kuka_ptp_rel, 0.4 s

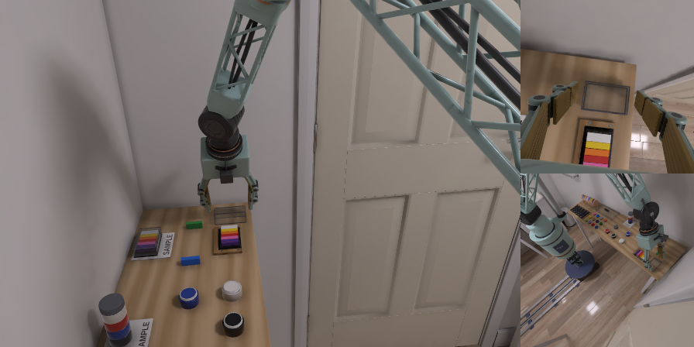R joints -29 49 96 -41 18 67, 891 397 55, 41 -1 -91, -1 -100 0, 110. Torso joints 148. Camera -65 392 618, 89 -8 -44, -11 -99 -3

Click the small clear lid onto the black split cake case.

PTP_REL {A1 0.03, A2 1.23, A3 -0.35, A4 -1.87, A5 -0.65, A6 1.93}
